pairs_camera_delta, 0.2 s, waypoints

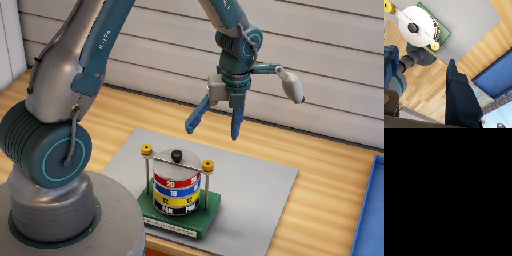R 92 10 1488, -3 80 60, 100 -1 6, 90. Base. Camera 1203, 2 -80 -60

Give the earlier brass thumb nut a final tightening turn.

position x=+13 y=-7 z=-9 rotation rx=-0.2 ry=-0.2 rz=-0.1 | base forward=+0 left=+0 turn_left=+0.0
